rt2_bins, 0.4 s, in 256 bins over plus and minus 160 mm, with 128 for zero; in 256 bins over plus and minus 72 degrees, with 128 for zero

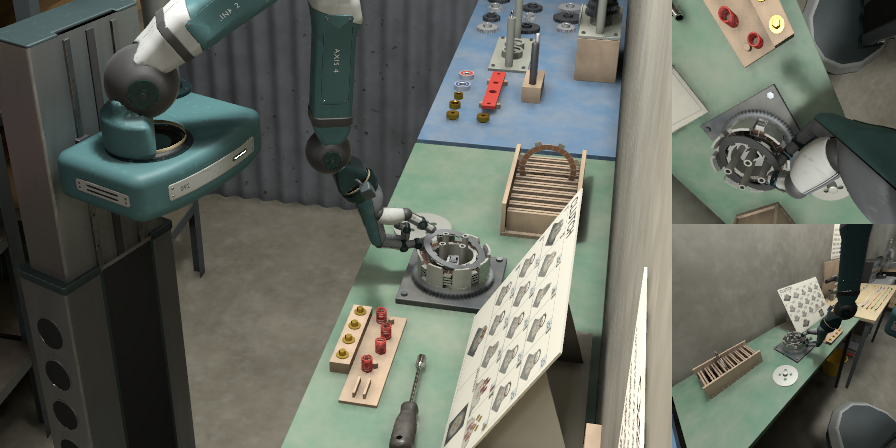R 393 302 85, 74 61 -29, -29 -11 -95, 2, tips 15 32 124, 16 56 124, 7 44 68. Base. Camera 1182 -1097 1041, -50 71 -50, 83 56 -2

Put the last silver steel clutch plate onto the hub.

0 113 126 131 128 128 131 236 128 128 128 127 131 128 128 127 130 128 128 128
